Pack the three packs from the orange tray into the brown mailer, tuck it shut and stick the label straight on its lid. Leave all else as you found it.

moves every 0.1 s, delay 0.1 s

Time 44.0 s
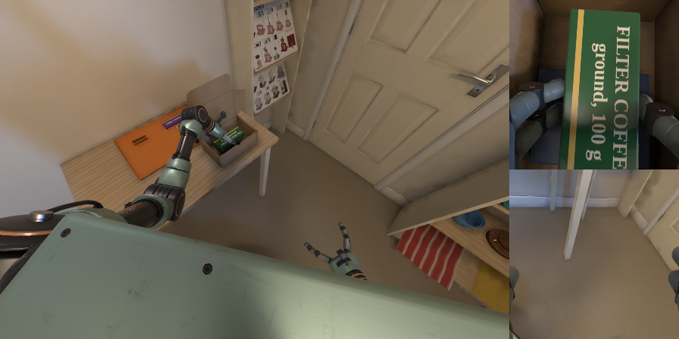C557 R567671278479550584586469540126t500425646i512574647m488574647e576600161 L466657388536586535570500429055t500542645i512470647m488470647e435616289 E512558

L500509499
L499506499
L499503499
Lm500509498
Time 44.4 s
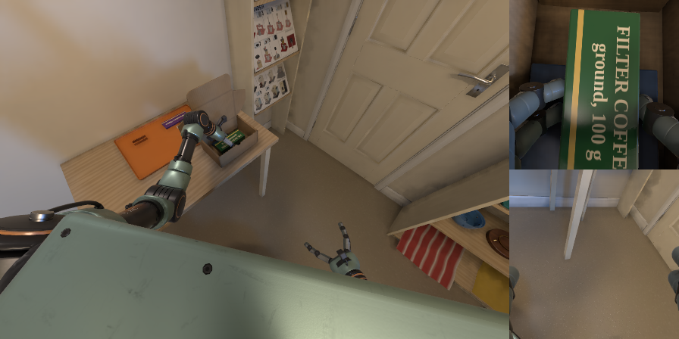C557 R567671278479550584586469540126t500425646i512574647m488574647e576600161 L466661388536586535570500428055t500542645i512470647m488470647e435616289 E512558

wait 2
Lt500494500i500505499m500505499
L500498499t500499500i500500501m500500501
L500497499t500501500i500498500m500498500
L500496499t500503500i500497500m500497500
L500489500t500504500i500497500m500496500
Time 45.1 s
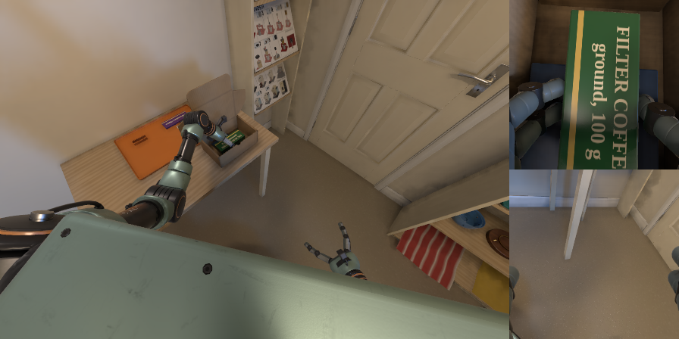C557 R567671278479550584586469540126t500425646i512574647m488574647e576600161 L466660388536586535570500429059t500544645i512468647m488467647e435616289 E512558

L500481500t500508500i500489500m500488500
L499471499t500505500i500488500
L498463496t500501500
L491465485498501501500t500497500
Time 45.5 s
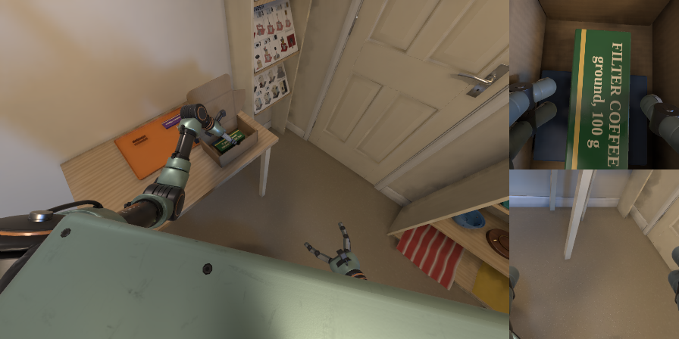C557 R567671278479550584586469540126t500425646i512574647m488574647e576600161 L466649388536586536570500429076t500550646i512457647m488457647e434615290 E512558

L483471472496501502500
L475480462495502503500
L470489456495503504500m500499500
L467496456494503505500
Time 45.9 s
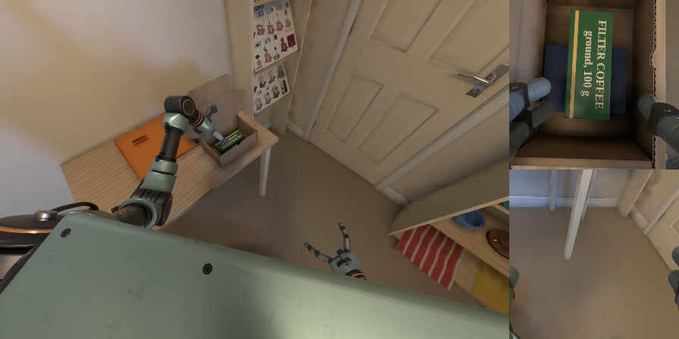C557 R567671278479550584586469540126t500425646i512574647m488574647e576600161 L456640373533590530568499427074t500547646i512455647m488456647e421617283 E512558

L465499458493502507500
L462503461491502508500
L459506463490502508500
L455507470490501508500
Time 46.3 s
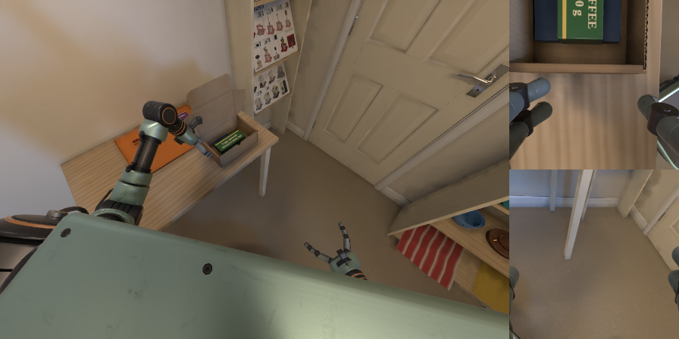C557 R567671278479550584586469540126t500425646i512574647m488574647e576600161 L440641356523596518566498425075t500547646i512455647m488455647e404613275 E512558

L450508476490500509500
L449507486492499508500
L446506492493498507500
L446505496493497506500
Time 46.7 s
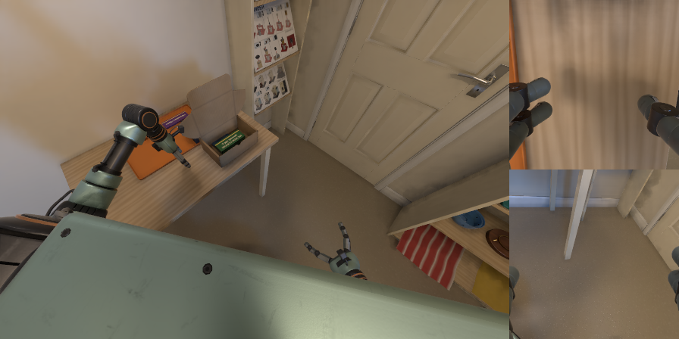C557 R567671278479550584586469540126t500425646i512574647m488574647e576600161 L418644348512599506568496426075t500547646i512455647m488455647e388602271 E512558

L446504499494497505500
L445503500495497504500
L445503500496497504500
L445502500497496503500
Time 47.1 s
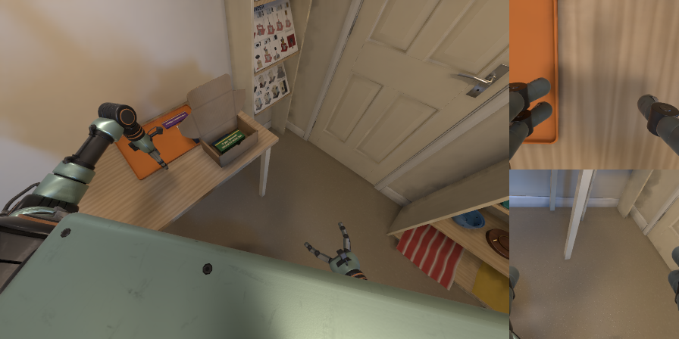C557 R567671278479550584586469540126t500425646i512574647m488574647e577600161 L393646348505600498571495430075t500547646i512455647m488455647e380592270 E512558

L446501500498496503500
L446501500499496503500
L446500499499496502500
L446499497501496502500
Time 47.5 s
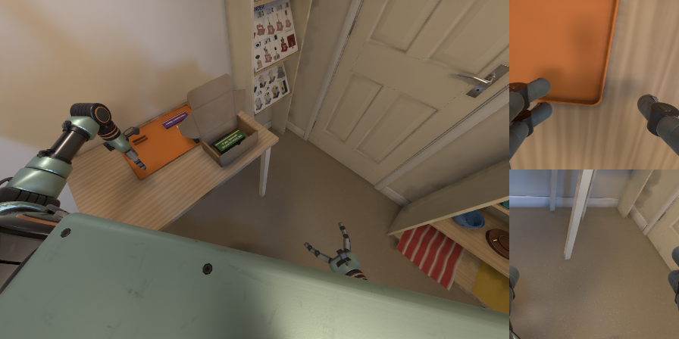C557 R567671278479550584586469540126t500425646i512574647m488574647e577600161 L370647348503600495576495435075t500547646i512455647m488455647e376585272 E512558

L445499496502495502500
L449498495502495502500
L453497495503496502500
L467498496503498502500
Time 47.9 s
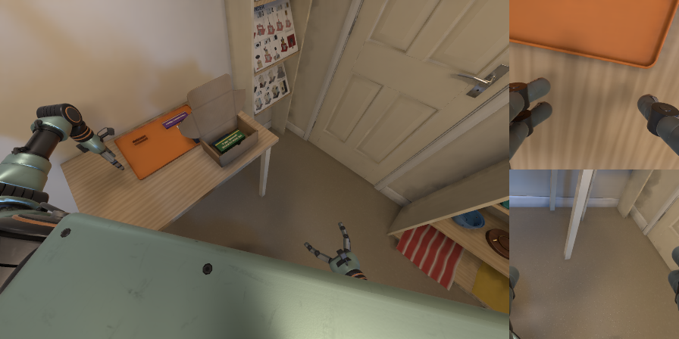C557 R567671278479550584586469540126t500425646i512574647m488574647e577600161 L347647346502600499580498440075t500547646i512455647m488455647e375580273 E512558

L482498497502498502500
L492498498
hold
hold
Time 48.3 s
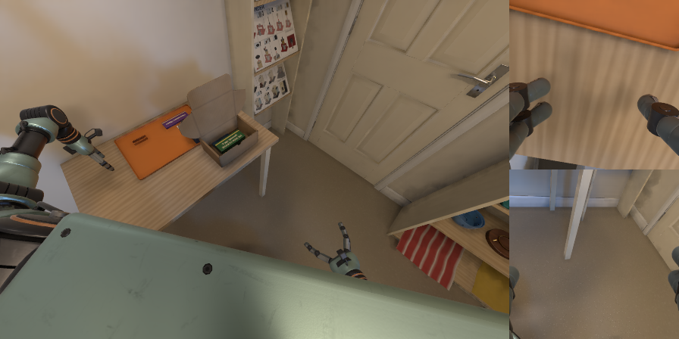C557 R567671278479550584586469540126t500425646i512574647m488574647e577600161 L342647345500600500581500441075t500547646i512455647m488455647e374579273 E512558

hold
hold
L502498499
L503498499
hold
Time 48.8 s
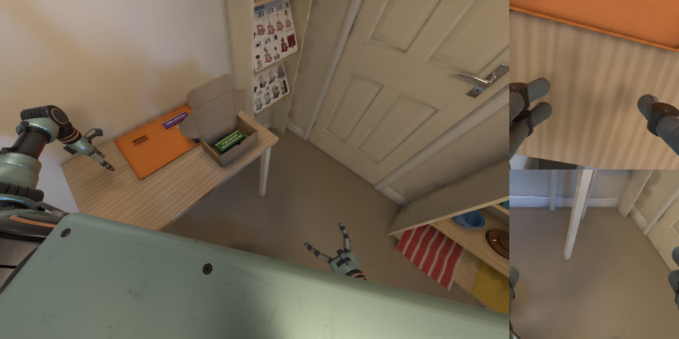C557 R567671278479550584586469540126t500425646i512574647m488574647e577600161 L342647345500600500581500441075t500547646i512455647m488455647e374579273 E512558

hold
hold
B503500499
B511500496
B524499492
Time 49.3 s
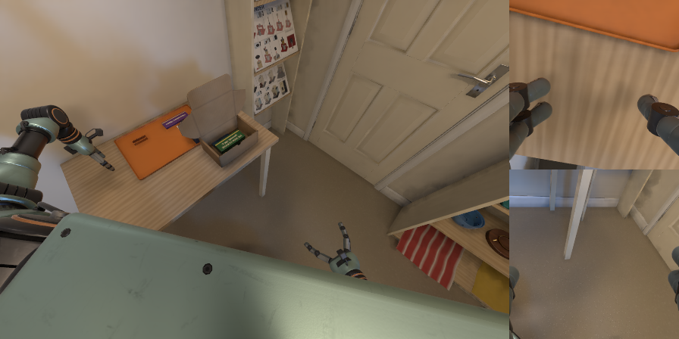C557 R567671278479550584586469540126t500425646i512574647m488574647e577600163 L342647345500600500581500441075t500547646i512455647m488455647e374579275 E512558

B536499487
B547499484
B556498481
B560498479
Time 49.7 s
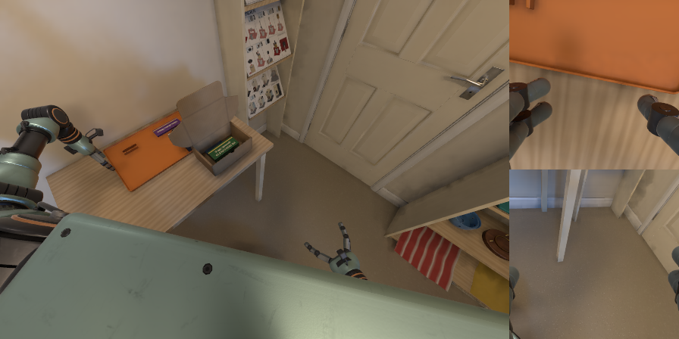C557 R567671278479550584586469540126t500425646i512574647m488574647e577600165 L343647346500600500581500441075t500547646i512455647m488455647e375579277 E512558

B564497477
B563498478
B561498478
B558498479
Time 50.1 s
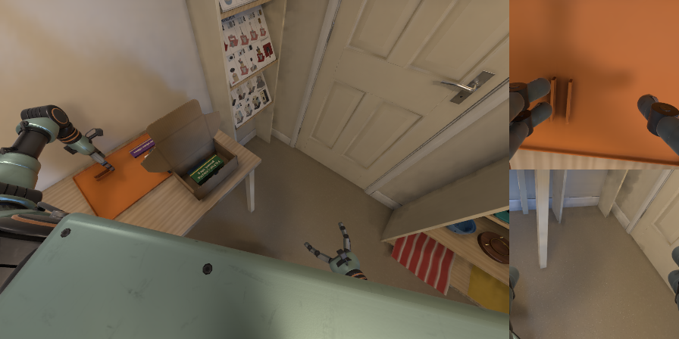C558 R567671277479550584586469540126t500425646i512574647m488574647e577600163 L342647345500600500581500441075t500547646i512455647m488455647e375579276 E512558

B551498482
B541499486
B531499489
B518499493
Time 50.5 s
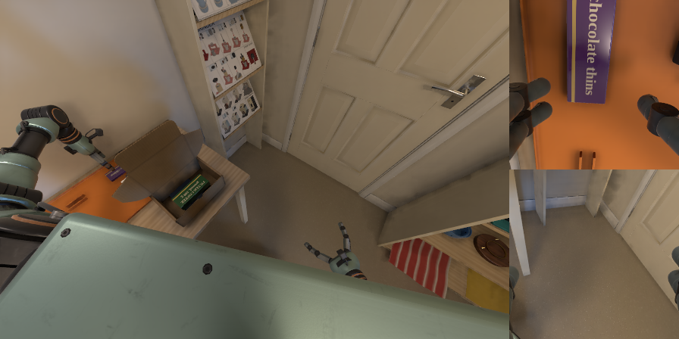C558 R567671277479550584586469540126t500425646i512574647m488574647e576599160 L342647344500600500581500441075t500547646i512455647m488455647e374579272 E512558

hold
hold
hold
hold
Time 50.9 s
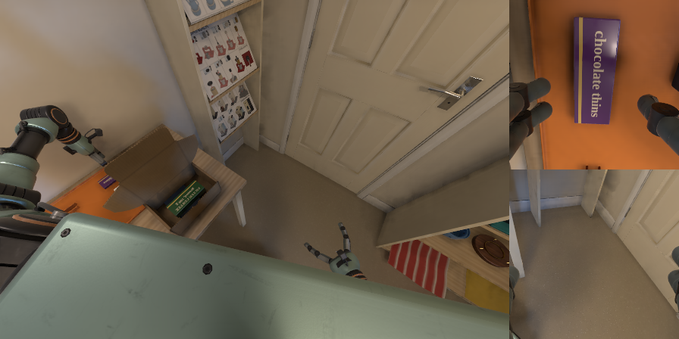C557 R567671278479550584586469540126t500425646i512574647m488574647e577600161 L342647345500600500581500441075t500547646i512455647m488455647e374579272 E512558

hold
hold
hold
hold
